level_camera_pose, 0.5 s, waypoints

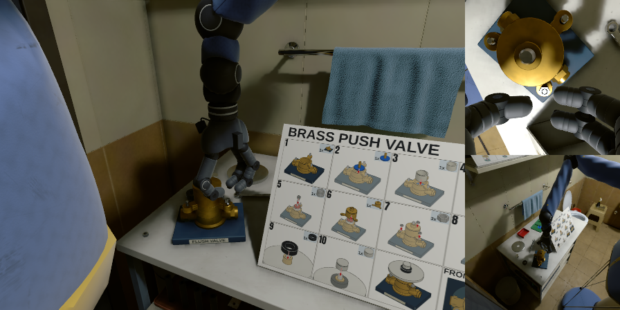R -26 361 586, 0 100 -1, 74 1 67, 21, tips 0 -23 158, 15 21 160, -15 21 160. Camera 1276, -2 42 91, 100 4 0
R493590397500600499574501567021t500500500i500500500m500500500

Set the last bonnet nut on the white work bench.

R494597397500600499574501567022
